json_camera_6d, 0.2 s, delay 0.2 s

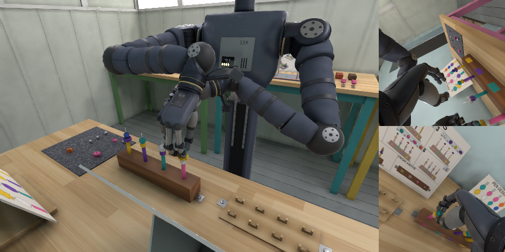R -15 56 488, 3 89 46, -56 39 -73, 14, tips 15 31 125, 24 59 126, 6 61 126, -10 42 57, -22 41 52. L -45 -43 609, -53 61 -59, 83 23 -51, 28, tips 15 -25 124, 24 -69 126, 6 -68 125, -10 -40 66, -21 -39 60. Base. Camera 407, -3 -89 -46
{"right": {"position": [-0.015, 0.056, 0.488], "rotation": [0.827, 0.235, -0.510, -0.561, 0.393, -0.729], "gripper": 0.014, "thumb": [0.015, 0.031, 0.125], "index": [0.024, 0.059, 0.126], "middle": [0.006, 0.061, 0.126], "ring": [-0.010, 0.042, 0.057], "little": [-0.022, 0.041, 0.052]}, "left": {"position": [-0.045, -0.043, 0.609], "rotation": [0.172, 0.757, 0.630, 0.830, 0.233, -0.507], "gripper": 0.028, "thumb": [0.015, -0.025, 0.124], "index": [0.024, -0.069, 0.126], "middle": [0.006, -0.068, 0.125], "ring": [-0.010, -0.040, 0.066], "little": [-0.021, -0.039, 0.060]}, "base": [0.000, 0.000, 0.000]}

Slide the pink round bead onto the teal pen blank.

{"right": {"position": [-0.043, 0.017, 0.498], "rotation": [0.828, 0.241, -0.507, -0.561, 0.393, -0.729], "gripper": 0.030, "thumb": [0.015, 0.024, 0.125], "index": [0.024, 0.069, 0.126], "middle": [0.006, 0.069, 0.126], "ring": [-0.010, 0.040, 0.064], "little": [-0.021, 0.038, 0.055]}, "left": {"position": [-0.045, -0.043, 0.609], "rotation": [0.172, 0.757, 0.630, 0.830, 0.233, -0.507], "gripper": 0.028, "thumb": [0.015, -0.025, 0.124], "index": [0.024, -0.069, 0.126], "middle": [0.006, -0.068, 0.125], "ring": [-0.010, -0.040, 0.066], "little": [-0.021, -0.039, 0.060]}, "base": [0.000, 0.000, 0.000]}
